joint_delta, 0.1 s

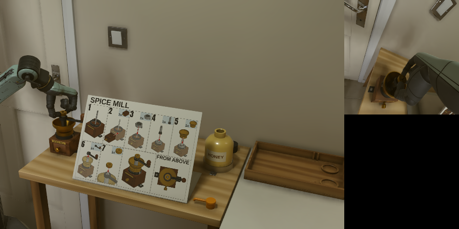R joints -59 15 111 35 -103 -49, 221 475 149, -1 3 -100, -55 83 3, 10, tips 23 35 129, 24 75 131, 8 54 76, -13 52 67. Torso joints 727. Base. Camera 1734 482 848, -87 24 -43, 26 97 2

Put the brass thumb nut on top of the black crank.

R491476538455535579490t501509497i501489495m500500500r500500500 B500500500
